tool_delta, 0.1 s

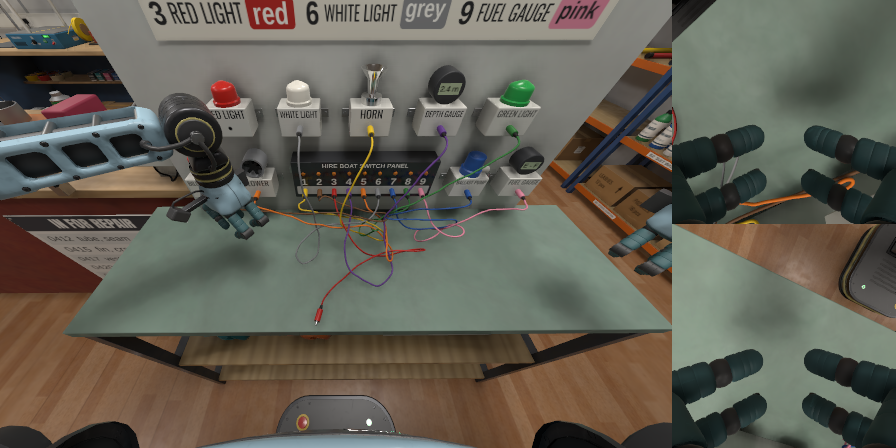R 510 337 214, 0 100 -1, -90 -1 -43, 26, tips 19 -21 109, 19 21 109, -19 21 109, -19 -20 109. L -198 359 307, 0 100 1, -82 0 57, 25, tips 19 20 109, 19 -20 109, -19 -20 109, -19 20 109. Base. Head 0 48. Camera 504, 0 74 67, 100 0 0

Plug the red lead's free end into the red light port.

R500499500500500500499t500500500i500500500m500500501r500500500 L519460508501501567501t500500500i500500500m500500500r500500500 B500500500 E500500
